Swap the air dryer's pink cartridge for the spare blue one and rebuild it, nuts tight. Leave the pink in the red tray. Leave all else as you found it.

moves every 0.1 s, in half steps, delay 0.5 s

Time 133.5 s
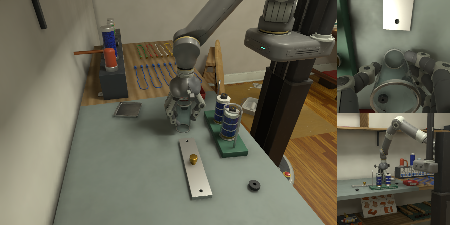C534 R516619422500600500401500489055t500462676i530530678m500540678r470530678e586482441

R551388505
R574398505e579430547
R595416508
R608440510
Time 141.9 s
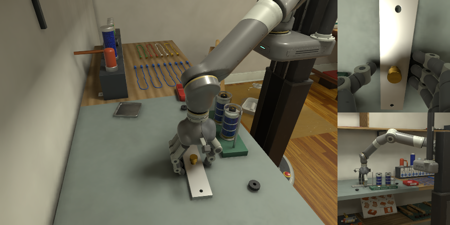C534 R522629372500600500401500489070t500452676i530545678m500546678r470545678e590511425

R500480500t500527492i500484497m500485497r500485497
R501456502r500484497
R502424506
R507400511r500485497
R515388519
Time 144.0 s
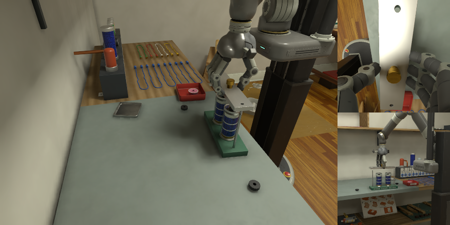C534 R554581412500600499401499489053t500461675i530538678m500538678r470538678e621455458

R500502500
R500506500
R501508502
R499508502
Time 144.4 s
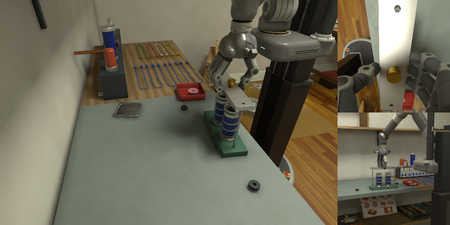C534 R555581414500600500401500489053t500461675i530538678m500538678r470538678e622454459

R498506501
R500506500
R502508499
R502508501
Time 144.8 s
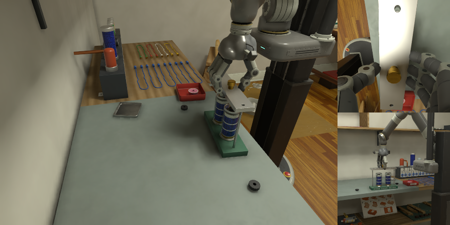C534 R555583413500600500401500488053t500461675i530538678m500538678r470538678e621455458

R500506500
R500506500
R500506500
R500508500
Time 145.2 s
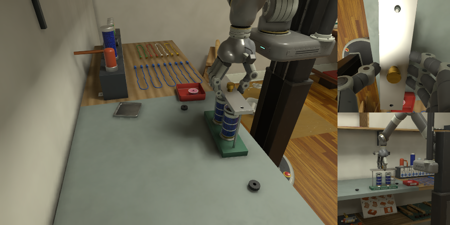C534 R555585413500600500401500489053t500461675i530538678m500538678r470538678e621456457

R500508500
R500512500
R500496500
R500496500
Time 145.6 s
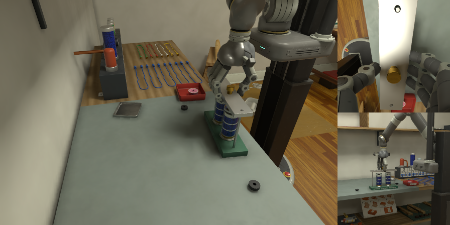C534 R555588413500600500401500489053t500461675i530538678m500538678r470538678e620457455

hold
hold
hold
hold
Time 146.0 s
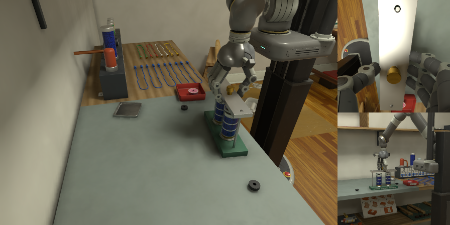C534 R555588413500600500401500489053t500461675i530538678m500538677r470537678e620457455

hold
R500496500
R500492500
hold
R502494501
R502500501
R500506500
R500508500
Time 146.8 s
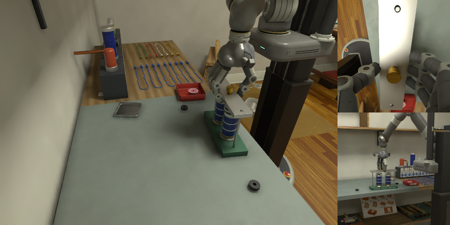C534 R555588413500600500401500489053t500461675i530538678m500538678r470538678e620457455

R500510500
R500514500
R500520500
R500498500
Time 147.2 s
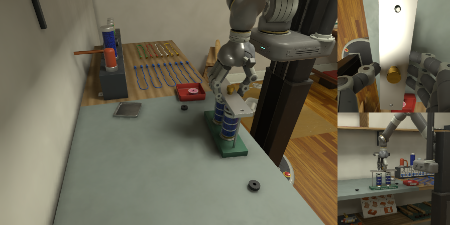C534 R555588413500600500401500489053t500461675i530538678m500538678r470538678e620457455

hold
hold
hold
hold
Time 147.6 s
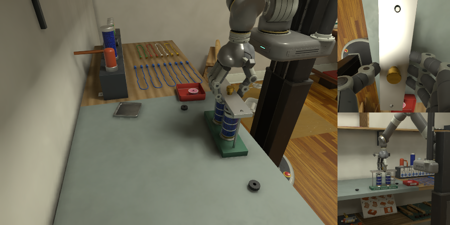C534 R555588413500600499401500489053t500462675i530538678m500538677r470537678e620457455

hold
R502498501
R502496501
R500494500
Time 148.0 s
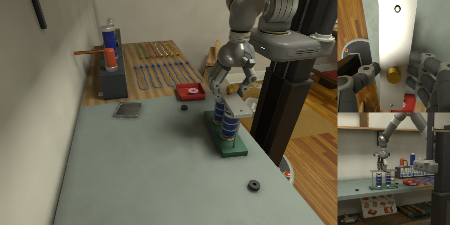C534 R555588413500600500401500489053t500461675i530538678m500538678r470538678e620457455

hold
R498496501
R498500501
R500506500
R500508500
R500514500
R500518500
R500498500
